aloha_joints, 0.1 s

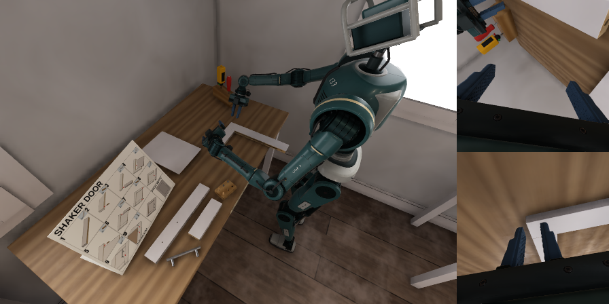R joints 54 15 -54 49 72 -75 -70, 576 -94 862, -1 42 -91, -100 -1 0, 24. L joints 18 25 -14 84 81 -49 -18, 575 161 939, 58 -72 -38, 43 67 -61, 110. Torso joints 491. Base. Camera 106 840 1719, 31 -58 -75, -87 -50 2
[0.317, 0.432, -0.247, 1.462, 1.414, -0.857, -0.313, 1.00, 0.940, 0.261, -0.942, 0.858, 1.248, -1.302, -1.215, 0.22, 0.491, 0.000, 0.000, 0.000]

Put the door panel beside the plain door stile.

[0.198, 0.393, -0.117, 1.500, 1.451, -0.703, -0.187, 1.00, 0.941, 0.261, -0.942, 0.858, 1.248, -1.301, -1.215, 0.22, 0.491, 0.000, 0.000, 0.000]
